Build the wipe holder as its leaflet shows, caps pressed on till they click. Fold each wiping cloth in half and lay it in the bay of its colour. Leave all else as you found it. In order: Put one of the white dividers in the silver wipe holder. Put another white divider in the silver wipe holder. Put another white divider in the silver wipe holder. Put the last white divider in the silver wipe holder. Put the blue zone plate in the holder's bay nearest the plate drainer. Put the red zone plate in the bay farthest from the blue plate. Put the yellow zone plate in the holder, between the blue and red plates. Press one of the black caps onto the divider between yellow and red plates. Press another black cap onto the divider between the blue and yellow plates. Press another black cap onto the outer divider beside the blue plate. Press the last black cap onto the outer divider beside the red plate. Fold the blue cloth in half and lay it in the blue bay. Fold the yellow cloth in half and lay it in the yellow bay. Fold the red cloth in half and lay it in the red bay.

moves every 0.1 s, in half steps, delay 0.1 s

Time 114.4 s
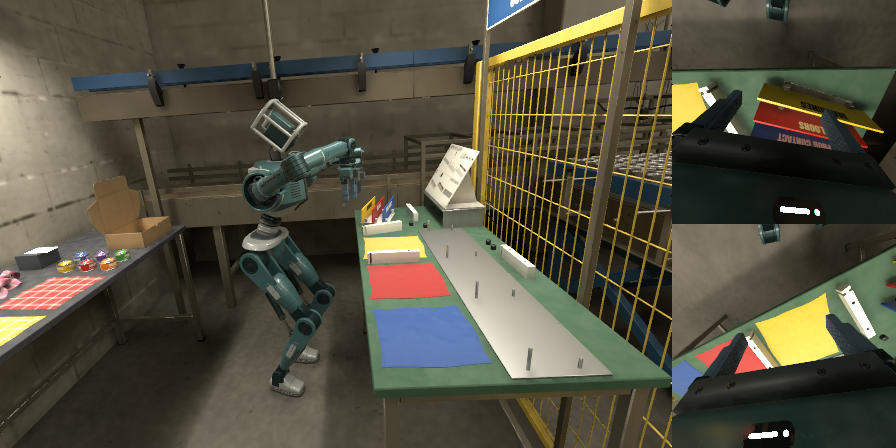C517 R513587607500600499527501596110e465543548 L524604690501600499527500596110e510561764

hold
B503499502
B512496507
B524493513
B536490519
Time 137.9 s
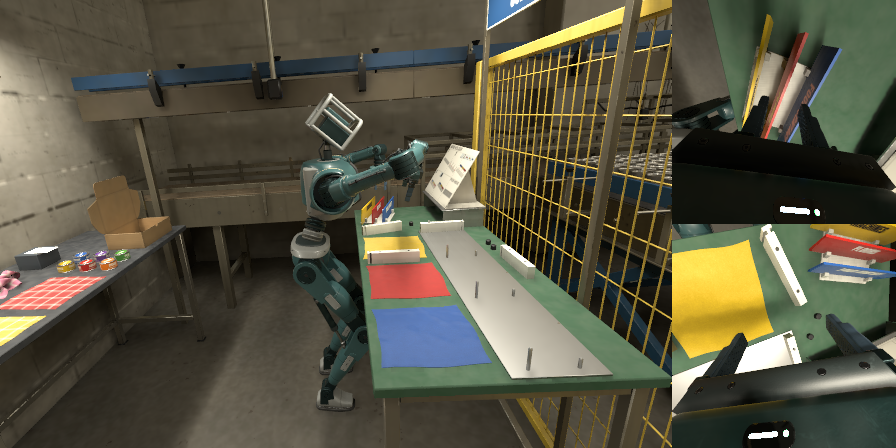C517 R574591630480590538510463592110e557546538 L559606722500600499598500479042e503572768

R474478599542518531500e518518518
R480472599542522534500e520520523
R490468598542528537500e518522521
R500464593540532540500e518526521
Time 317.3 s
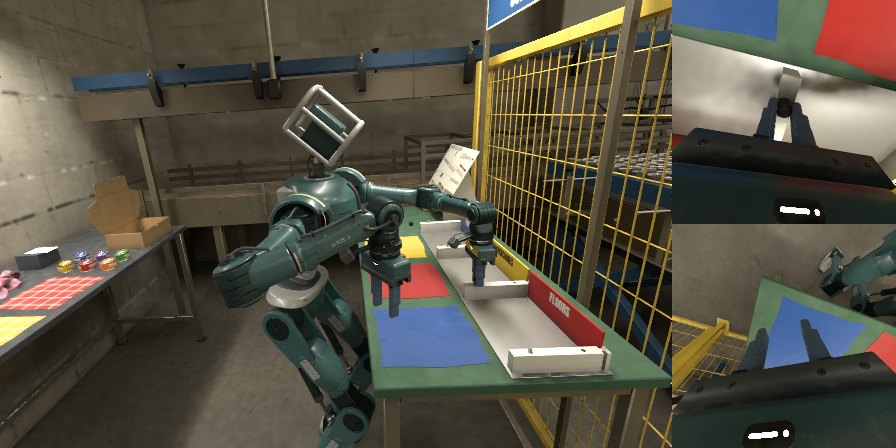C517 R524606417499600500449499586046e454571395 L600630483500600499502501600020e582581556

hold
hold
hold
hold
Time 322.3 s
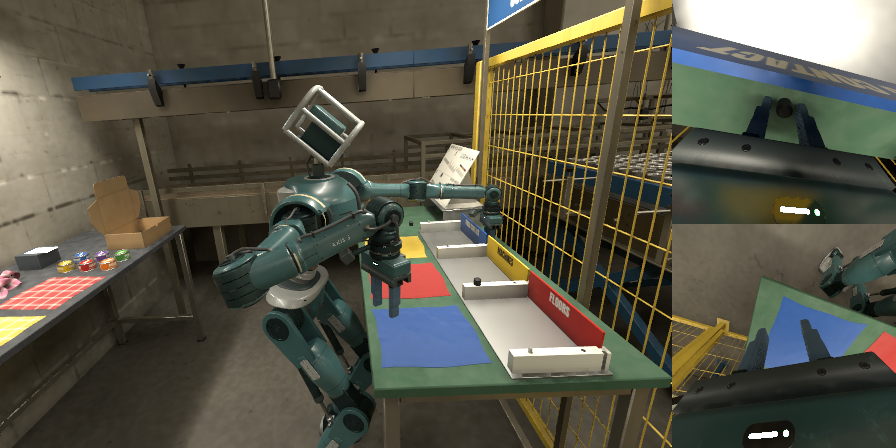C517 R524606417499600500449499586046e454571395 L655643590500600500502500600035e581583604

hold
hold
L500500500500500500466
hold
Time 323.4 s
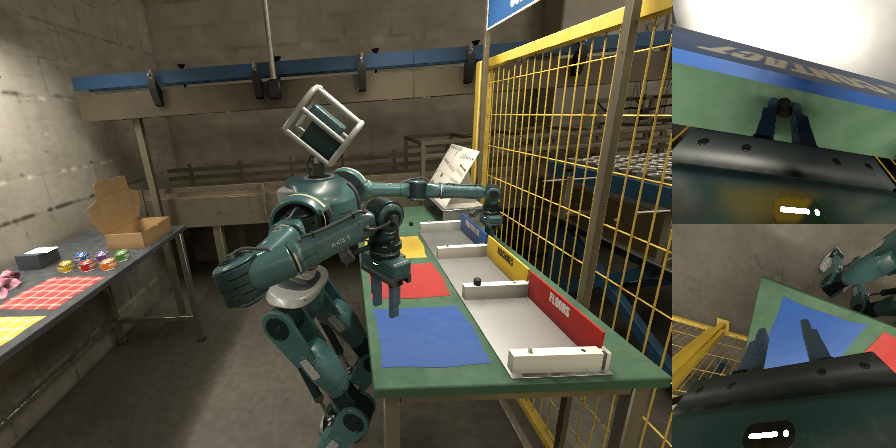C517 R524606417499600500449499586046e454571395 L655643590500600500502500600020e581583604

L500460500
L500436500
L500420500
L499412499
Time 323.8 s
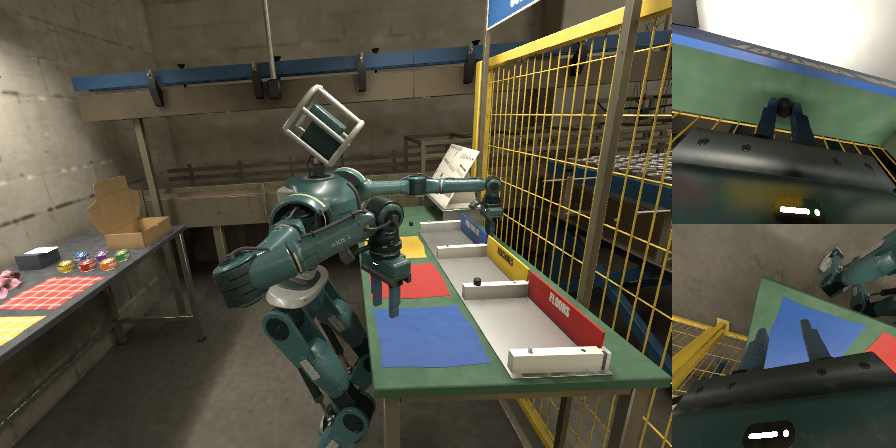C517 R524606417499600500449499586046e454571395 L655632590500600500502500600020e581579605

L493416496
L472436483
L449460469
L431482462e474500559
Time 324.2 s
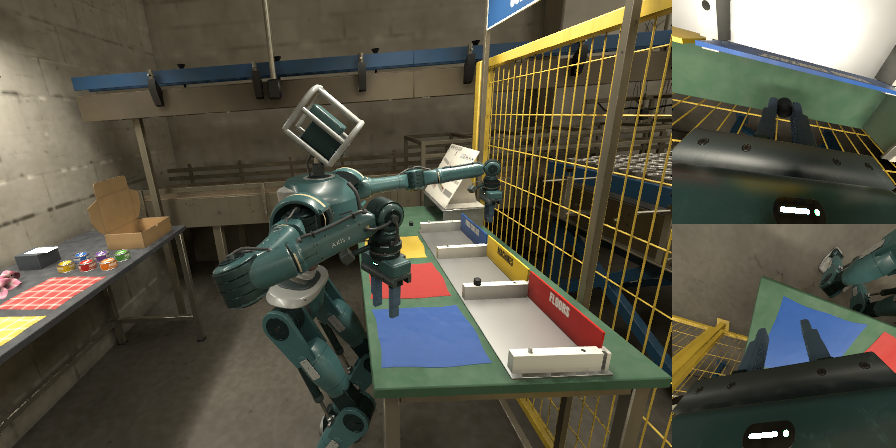C517 R524606417499600500449499586046e454571395 L651616587501600500502500600020e580573608

L424494457
L424500455
L424500455
L424500455500500503500
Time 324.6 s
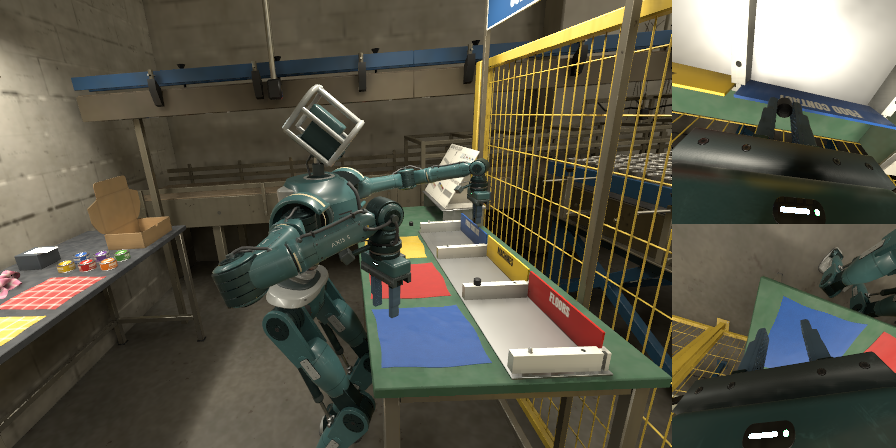C517 R524606417499600500449499586046e454571395 L634614578501600500502500600020e574574620

L421500455
L422504453
L424510455
L424514455
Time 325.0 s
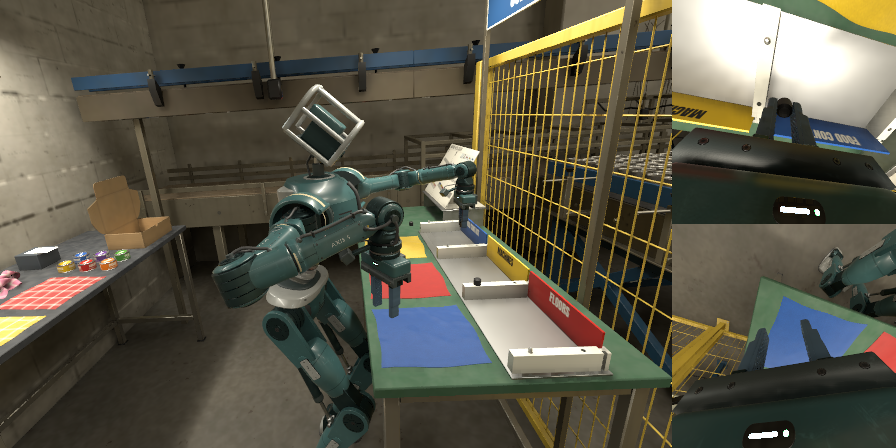C517 R524606417499600500449499586046e454571395 L617614568501600501502499600020e571575625

L427514457e497504503
L443516466e499502501
L465516479e500500500
L482512490e500500500
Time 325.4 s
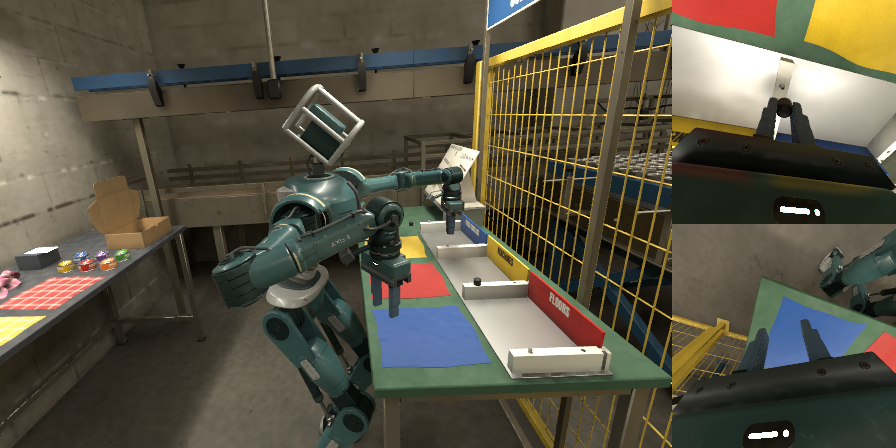C517 R524606417499600500449499586046e454571395 L603617560500600500502500600020e570576626

Le499504501
hold
hold
hold
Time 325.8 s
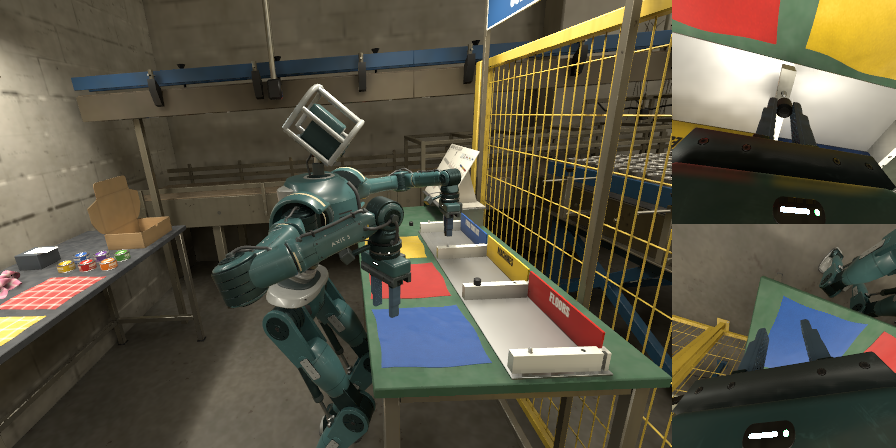C517 R524606417499600500449499586046e454571395 L602618559500600500502500600020e570577626

hold
L500508500
L501518501
L501522501
L501520501
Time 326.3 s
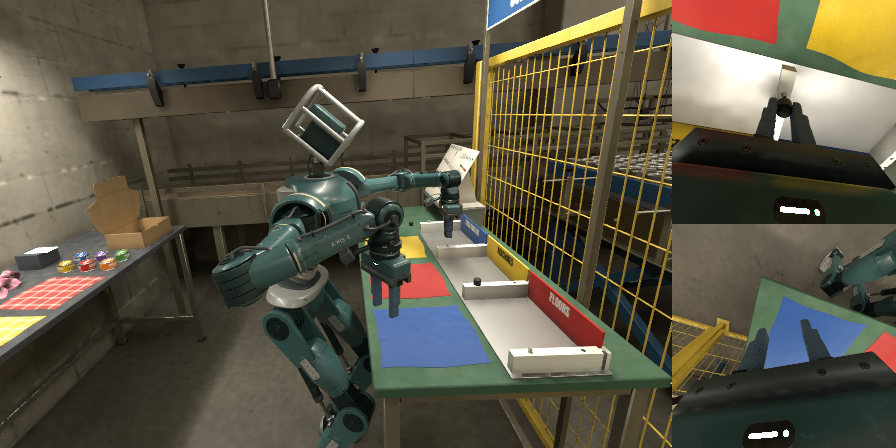C517 R524606417499600500449499586046e454571395 L602620559500600500502500600020e570578627

L501520501
L501520501
L500512500
hold
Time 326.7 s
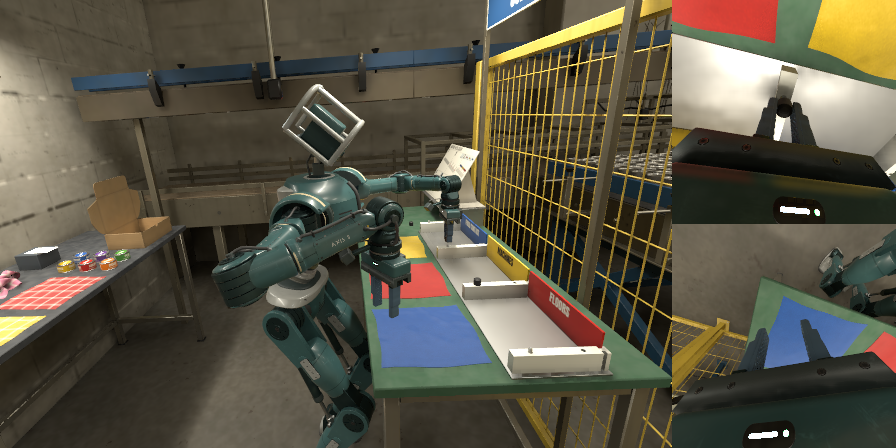C517 R524606417499600500449499586046e454571395 L602624560500600500502500600020e569579627

hold
L500500500
L500502500
hold
L500504500
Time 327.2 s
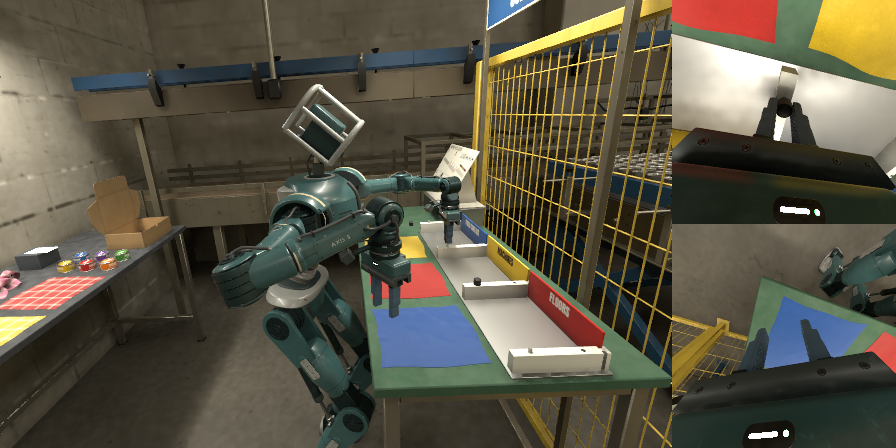C517 R524606417499600500449499586046e454571395 L602625560500600500502500600020e569579627

L500506500
L500506500
L500504500
L500504500
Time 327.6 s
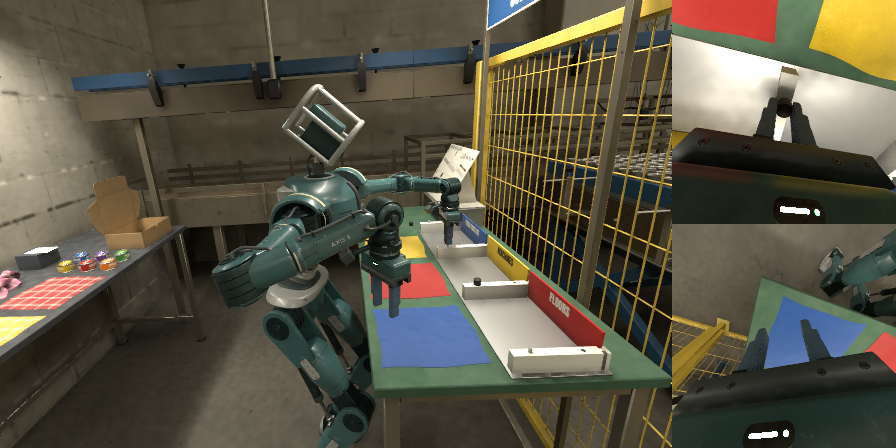C517 R524606417499600500449499586046e454571395 L602626560500600500502500600020e569580627

L500504500
L500504500
L500506500
L500506500
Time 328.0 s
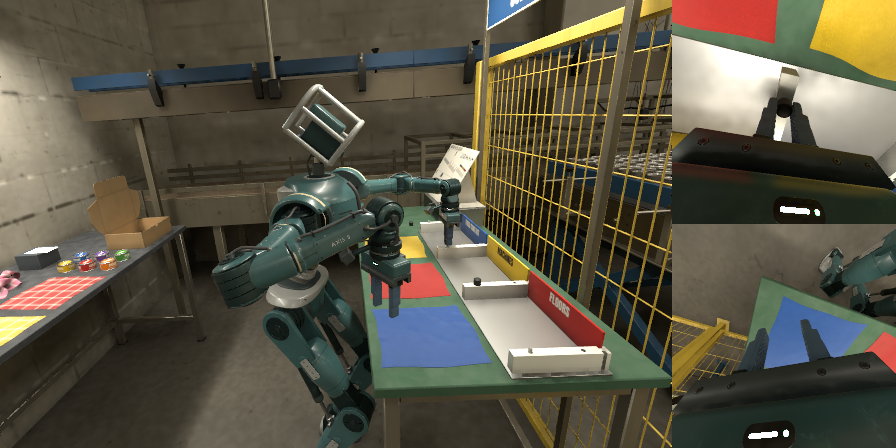C517 R524606417499600500449499586046e454571395 L602627560500600500502500600020e569580627

L500506500
L500506500
L500504500
L500504500
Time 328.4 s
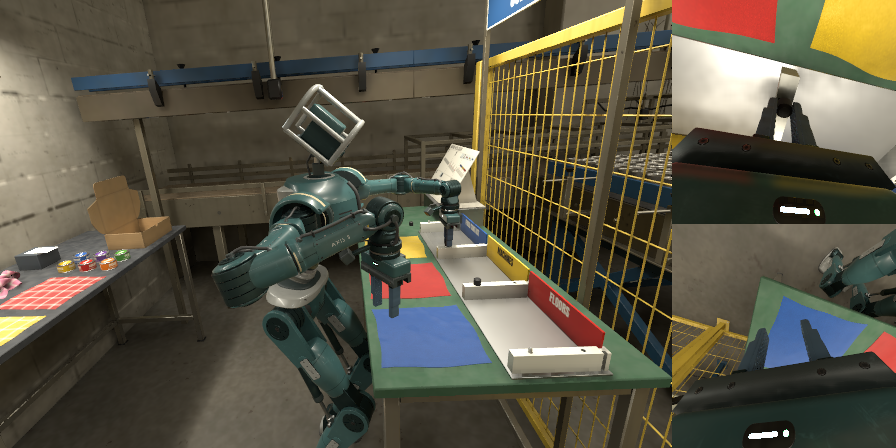C517 R524606417499600500449499586046e454571395 L602628560500600500502500600020e569581627

L500504500
L500504500
hold
hold
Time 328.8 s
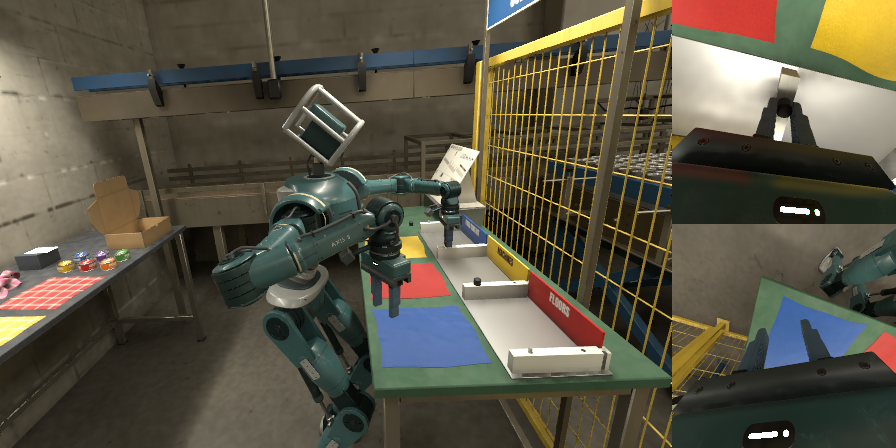C517 R524606417499600500449499586046e454571395 L602629560500600500502500600020e569581627

hold
L500502500
L500508500
L500514500
L499516501
L497518500
hold
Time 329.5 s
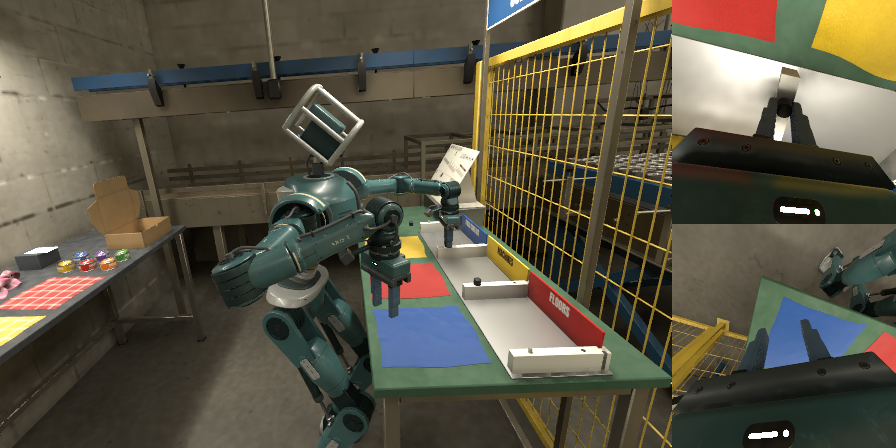C517 R524606417499600500449499586046e454571395 L603630560501600500502500600020e569581627

L497520500
hold
L497522500
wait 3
L500506500
L497510500
L497508500
L497504500
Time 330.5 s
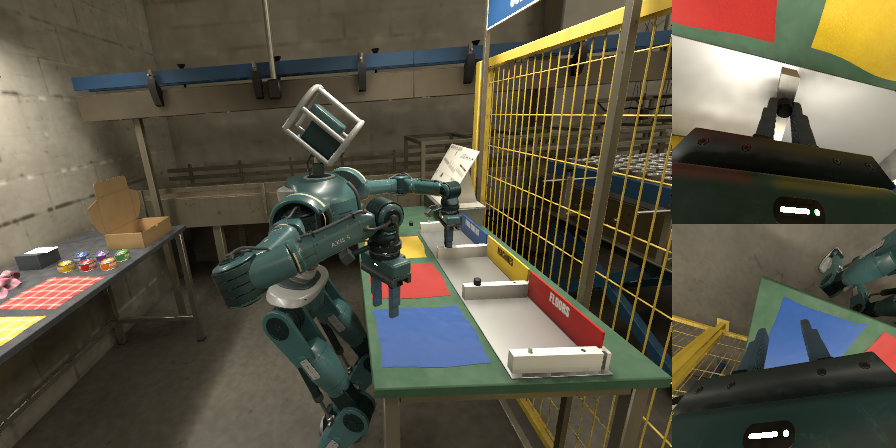C517 R524606417499600500449499586046e454571395 L603630560501600500502500600020e569581627

L497502500
L499500499
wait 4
L497498500
hold
L497496500
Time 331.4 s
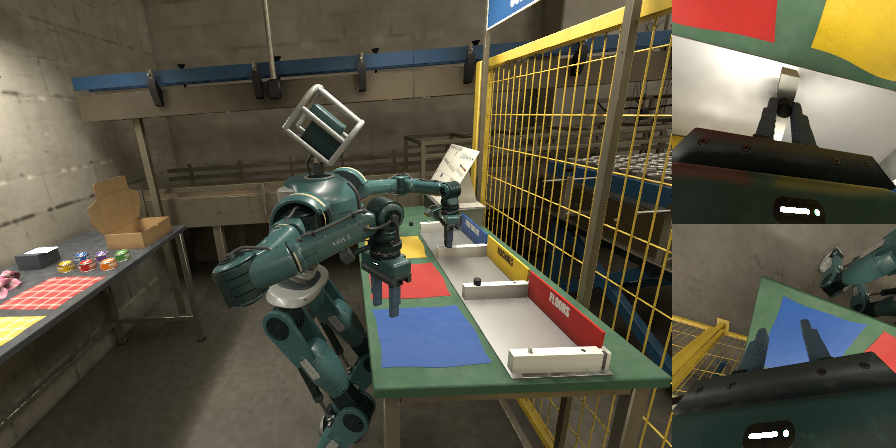C517 R524606417499600500449499586046e454571395 L603630560500600500502500600020e569581627

hold
hold
hold
L500500500500500500500
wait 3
L500500500500500500514
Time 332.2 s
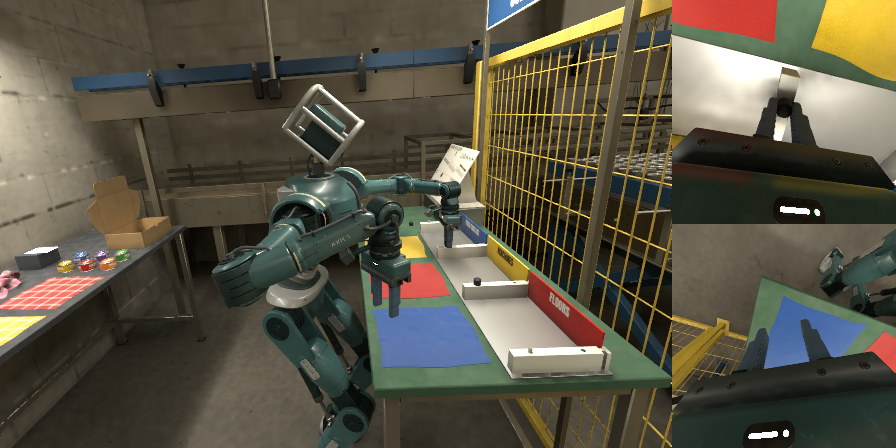C517 R524606417499600500449499586046e454571395 L603630560500600499502501600020e569581627

hold
hold
hold
hold
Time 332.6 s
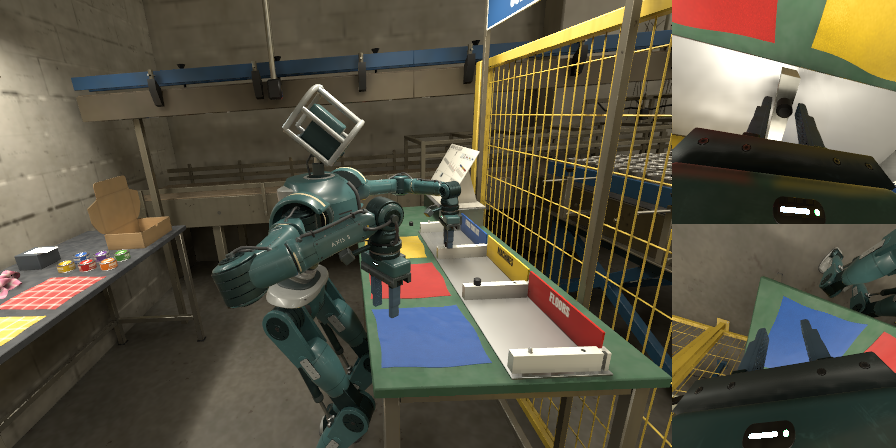C517 R524606417499600500449499586046e454571395 L603630560500600499502501600034e569581627

hold
L499478501501500501500
L499454504
L500446525
L499450552
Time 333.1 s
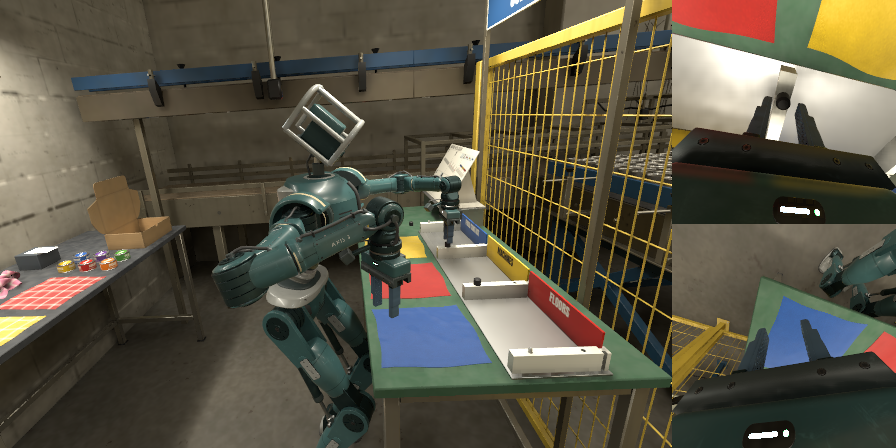C517 R524606417499600500449499586046e454571395 L602623561500600500502500600034e569580627

L497468576
L497486591
L497496593
L498496595
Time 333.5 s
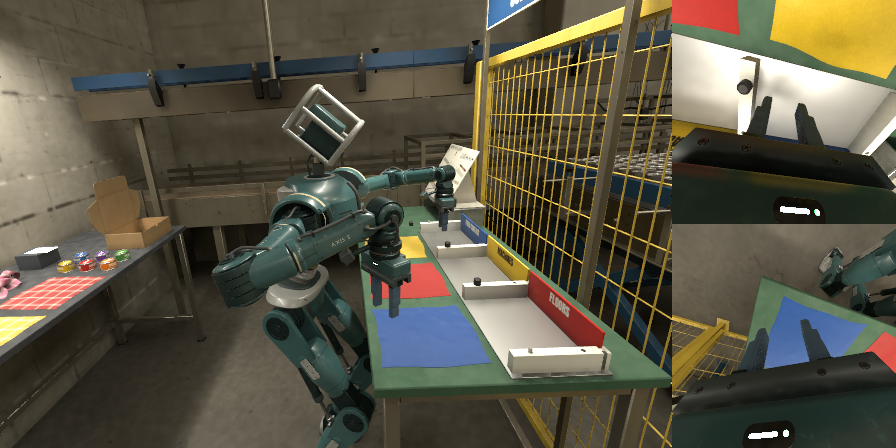C517 R524606417499600500449499586046e454571395 L602617578500600500502500600034e560576637

L498496595
L500498596
L501498595
L501498595
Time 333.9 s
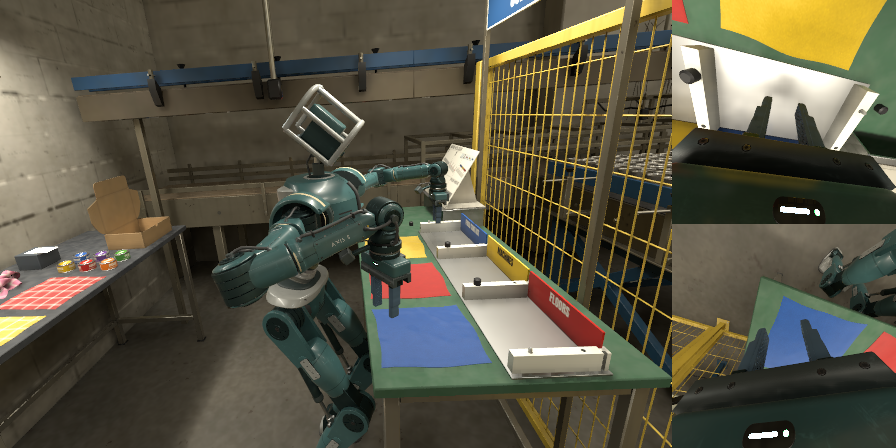C517 R524606417499600500449499586046e454571395 L602616600500600500502500600034e547574647

L501500595
L503500596
L504500595
L503500593
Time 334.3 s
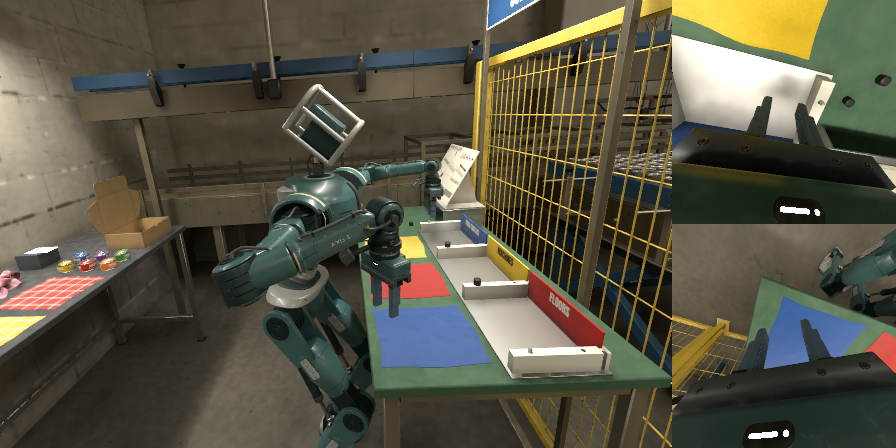C517 R524606417499600500449499586046e454571395 L603616621500600500502500600034e536572652

L503500596
L503498596
L503498593
L503504591
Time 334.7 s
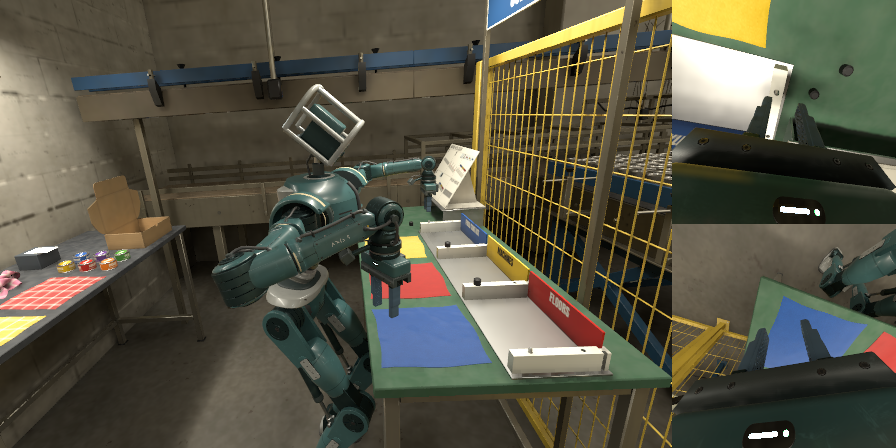C517 R524606417499600500449499586046e454571395 L604616643500600500502500600034e530570654

L503528576
L501550558
L500556531
L499548510
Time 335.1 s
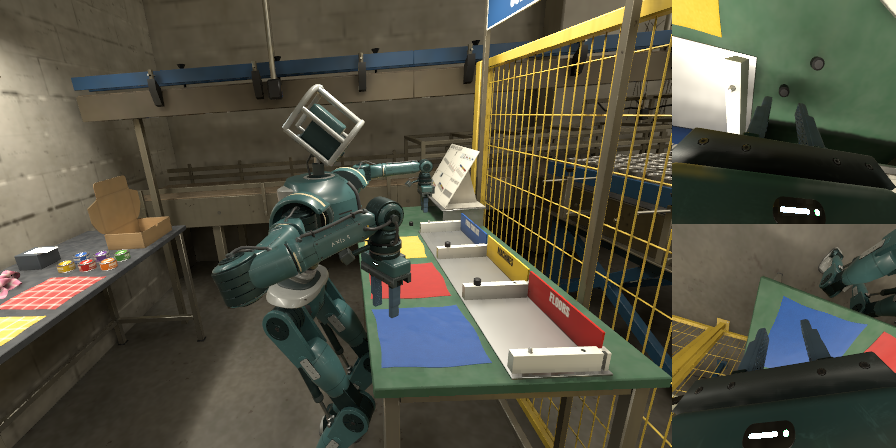C517 R524606417499600500449499586046e454571395 L604623658500600500502500600034e529570654

L500528500
hold
hold
hold
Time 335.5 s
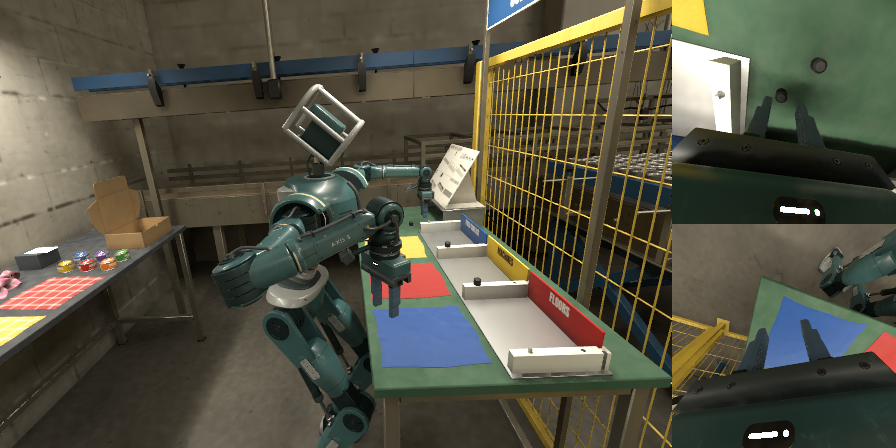C517 R524606417499600500449499586046e454571395 L604629658500600501502499600034e529570654

hold
L500502500
L503506500
L503510500
L501512499
L503510497
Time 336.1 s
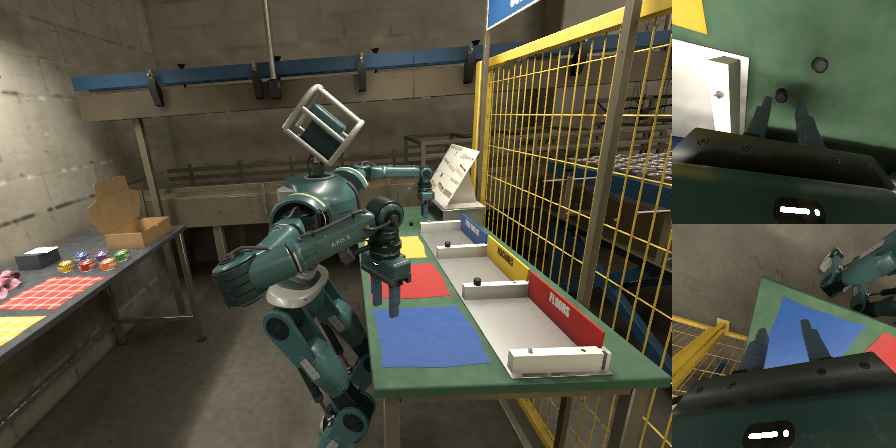C517 R524606417499600500449499586046e454571395 L605630658500600501502499600034e529570654

L504510499
L503510500
L501512499
L501512499
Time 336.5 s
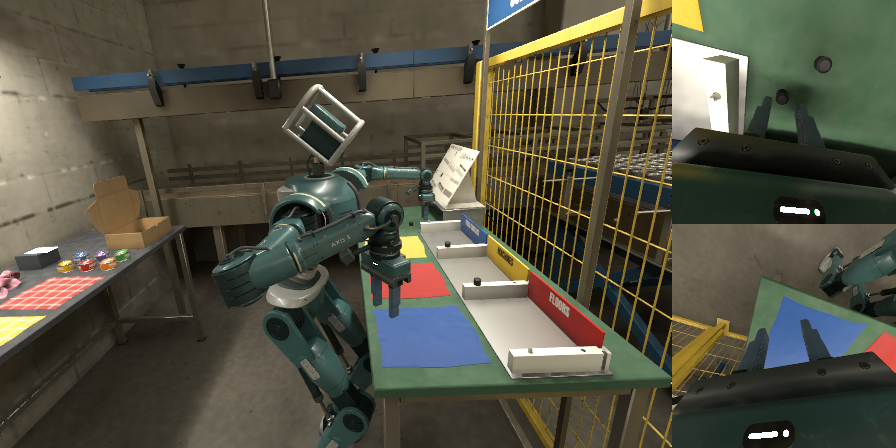C517 R524606417499600500449499586046e454571395 L605632658500600501502499600034e530570654

L503510500
L503510500
L501512499
L501512499
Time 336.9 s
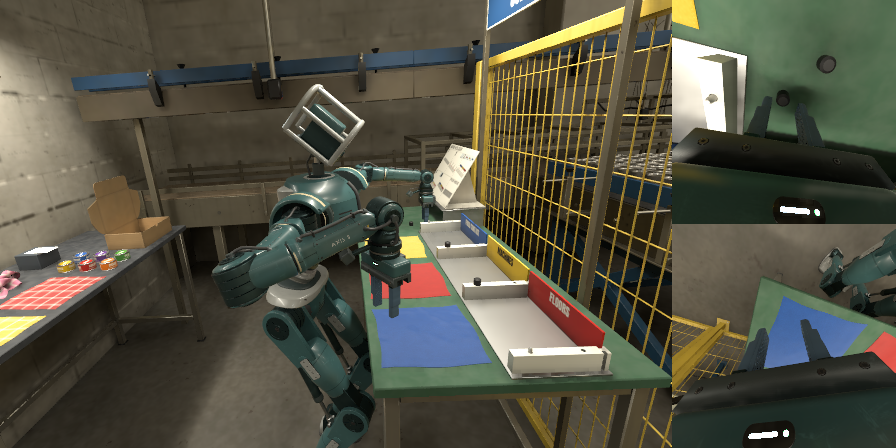C517 R524606417499600500449499586046e454571395 L606635658500600501502499600034e531571654

L501510499
L501510499
L501510499
L503510500
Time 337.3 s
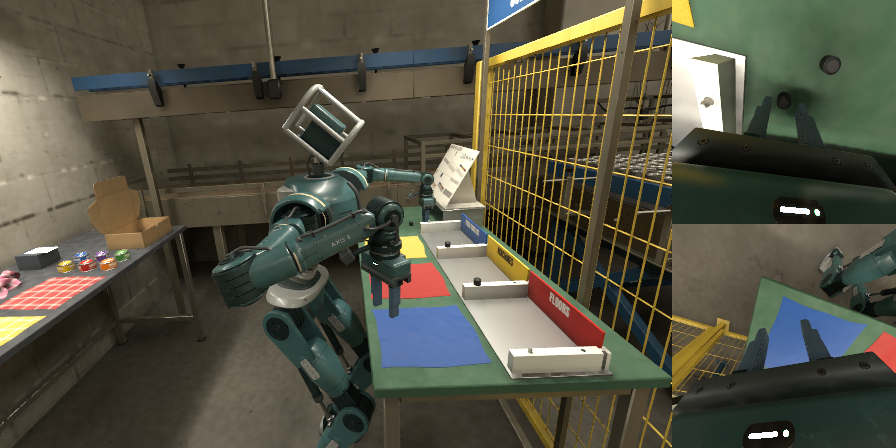C517 R524606417499600500449499586046e454571395 L606637657500600501502499600034e531571653

L500512500
L500512500
L500510500
L500510500
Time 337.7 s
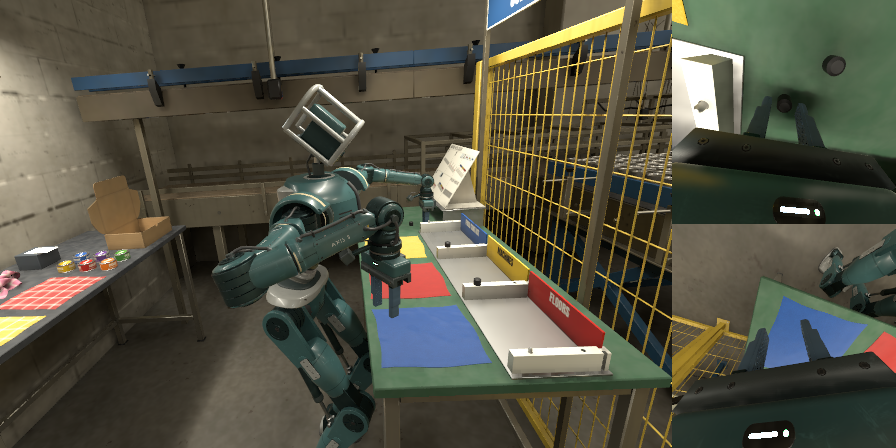C517 R524606417499600500449499586046e454571395 L606640657500600501502499600034e532571653

L500512500
L500512500
hold
L500502500
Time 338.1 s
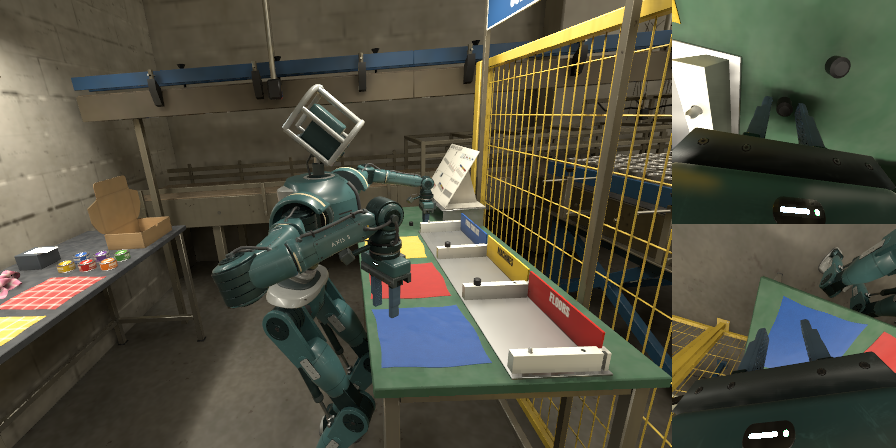C517 R524606417499600500449499586046e454571395 L606642657500600501502499600034e532572653

hold
hold
L500500500500500500466
hold
hold
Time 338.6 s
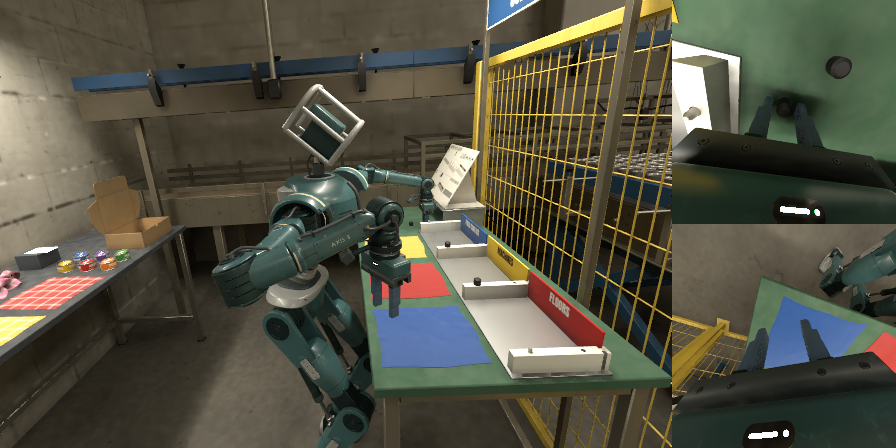C517 R524606417499600500449499586046e454571395 L606642657500600501502499600027e532572653

hold
hold
hold
L500486500
L500468500
